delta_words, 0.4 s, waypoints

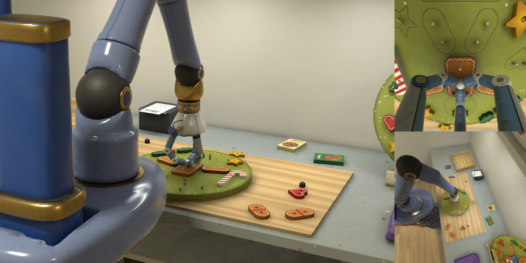R -15 605 1615, 0 100 -1, -57 0 82, 12, tips 0 -14 133, 13 7 132, -12 7 132. Base. Camera 650, 0 30 95, 100 -2 0

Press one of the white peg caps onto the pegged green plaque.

R down 5 tipaway 0 close 12t500502499i498499498m503498498 B500500500
